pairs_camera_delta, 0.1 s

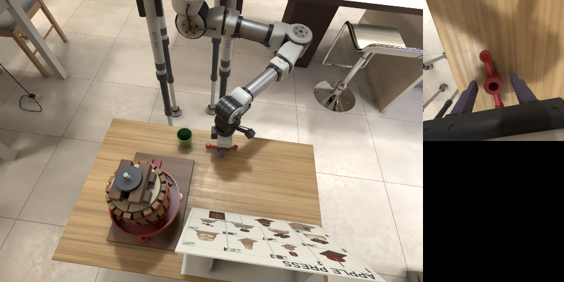R 40 22 847, -4 51 86, -5 86 -51, 62. Base. Camera 1504, 4 -50 -86

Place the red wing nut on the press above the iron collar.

grip=-40 | base forward=+0 left=+0 turn_left=+0.0
